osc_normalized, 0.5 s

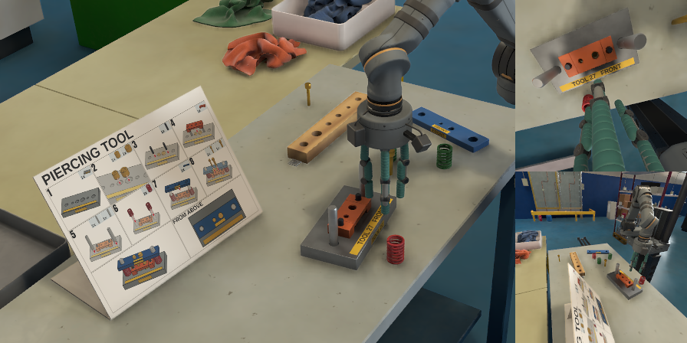R 349 321 110, 0 -1 -100, 50 -86 1, 54. Base. Camera -315 1513 1081, 53 -65 -55, -80 -59 -8

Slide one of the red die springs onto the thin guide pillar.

[-0.272, 0.230, -0.158, 0.000, 0.000, 0.000, 0.16, 0.000, 0.000, 0.000]
